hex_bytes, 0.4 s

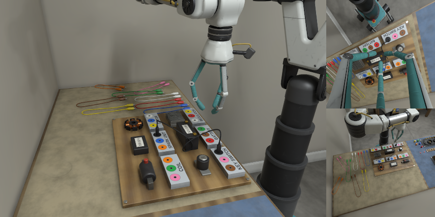R 142 319 655, -1 100 7, -66 5 -75, 29, tips 0 -22 199, 16 9 199, -20 12 200. Base. Camera 474, 0 44 90, 100 0 0

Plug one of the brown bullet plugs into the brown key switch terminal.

5217E37FC72E906DADD60800800800800800800800800800800800800
